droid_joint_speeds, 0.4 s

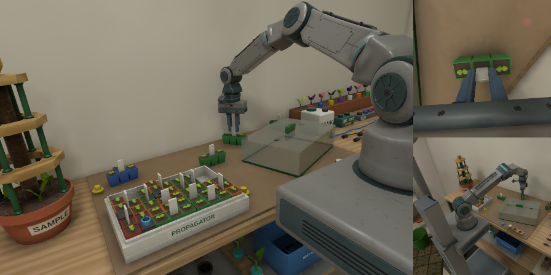R joints 20 66 29 62 -31 59 -114, 719 -76 859, 0 -1 -100, 83 56 -1, 19. Torso joints 558. Camera -148 527 1206, 83 -45 -34, -50 -86 -7

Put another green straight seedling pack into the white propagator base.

[-0.01, -0.40, 0.04, 0.40, 0.09, 0.01, 0.25, 0.85, 0.000]
